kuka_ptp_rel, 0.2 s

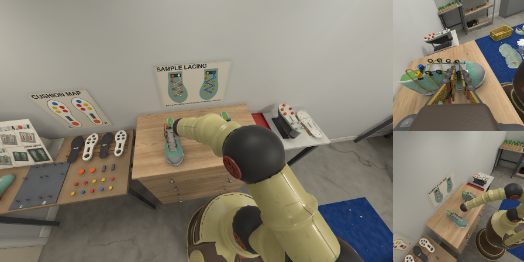R joints -24 -20 77 80 -51 78 156, 449 -37 1047, 4 -82 -57, -96 12 -24, 12. Torso joints 248. Camera 43 189 1728, 57 -9 -82, -16 -99 1

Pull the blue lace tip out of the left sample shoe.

PTP_REL {A1 -0.32, A2 0.04, A3 -0.13, A4 -0.06, A5 0.19, A6 0.33, A7 0.08}
GRIP(5.8)
